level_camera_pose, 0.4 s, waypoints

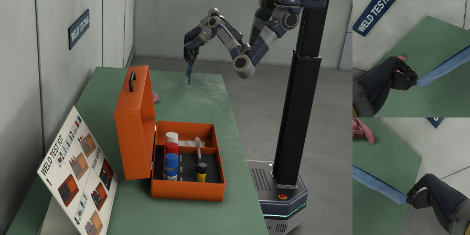R 129 672 2523, 0 100 0, -100 0 3, 0, tips 13 35 125, 17 50 125, 8 49 125, -10 43 56, -22 42 51. L 122 672 2291, 1 100 0, 100 -1 -3, 0, tips 15 -36 126, 25 -48 125, 6 -48 125, -10 -43 56, -22 -42 51. Base. Camera 837, 3 40 92, 100 -7 0
R532668881500600500400500503000t500500500i500500500m500500500r500500500l500500500 L531668823501600500600499497000t500500500i500500500m500500500r500500500l500500500 B500500500

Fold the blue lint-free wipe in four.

R524665874500600501400500502000t505531487i502486494m497489493l501499500 L523665816500600500600500499000t504468487i494513495m498512493l500501500
